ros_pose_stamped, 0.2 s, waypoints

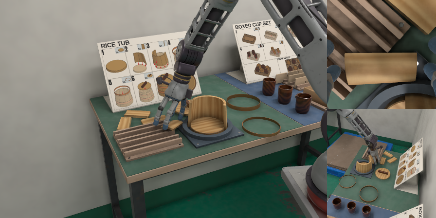R 690 -437 45, 32 6 -95, -46 -86 -21, 114, tips 18 -65 147, 18 65 147, -18 65 146, -18 -65 146. Camera 723 543 562, -1 -90 -44, -100 4 -5
pose: {position: {x: 0.6900, y: -0.4373, z: 0.0446}, orientation: {x: -0.954, y: 0.252, z: -0.146, w: 0.072}}
gripper: {position: 0.1142}
thumb: {thumb_x: 0.0184, thumb_y: -0.0654, thumb_z: 0.1467}
index: {index_x: 0.0184, index_y: 0.0648, index_z: 0.1465}
middle: {middle_x: -0.0184, middle_y: 0.0653, middle_z: 0.1464}
ring: {ring_x: -0.0184, ring_y: -0.0646, ring_z: 0.1464}

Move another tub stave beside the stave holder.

pose: {position: {x: 0.6905, y: -0.4364, z: 0.0409}, orientation: {x: -0.954, y: 0.252, z: -0.146, w: 0.072}}
gripper: {position: 0.1136}
thumb: {thumb_x: 0.0184, thumb_y: -0.0653, thumb_z: 0.1468}
index: {index_x: 0.0184, index_y: 0.0641, index_z: 0.1466}
middle: {middle_x: -0.0184, middle_y: 0.0652, middle_z: 0.1463}
ring: {ring_x: -0.0184, ring_y: -0.0647, ring_z: 0.1464}
